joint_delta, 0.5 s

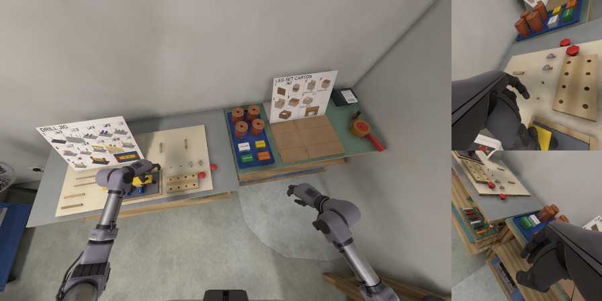R joints -34 40 129 41 -52 -14, 310 -319 188, 0 0 -100, 82 57 0, 22, tips 15 29 124, 22 66 126, 5 65 125, -11 40 66, -27 38 60. L joints -4 32 98 49 -64 -33, 437 393 138, -5 3 -100, -83 55 6, 35, tips 15 -14 111, 24 -85 122, 5 -43 74, -11 -40 66, -27 -38 60. Torso joints 638. Base. Head 0 66. Camera 220 0 928, 41 0 -91, 0 -100 0

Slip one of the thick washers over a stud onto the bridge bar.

R500502499502502500499t500501500i500501500m500500500r500500500l500500499 L597292427332454435485t501491496i500510489m500500500r500500500l500500500
